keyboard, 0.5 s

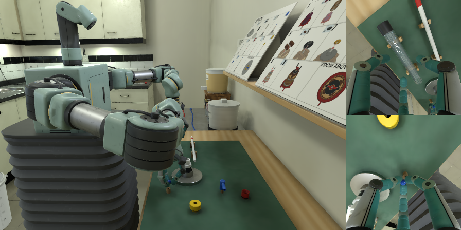R -20 421 673, 0 100 0, -100 0 3, 10, tips 0 -13 146, 10 6 147, -11 7 146. L -5 377 988, 0 100 0, 100 0 -3, 66, tips 0 41 147, 36 -21 147, -36 -20 147. Base. Camera 1324, 0 27 96, 100 2 0

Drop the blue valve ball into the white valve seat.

R> d45 r42 w63 x10
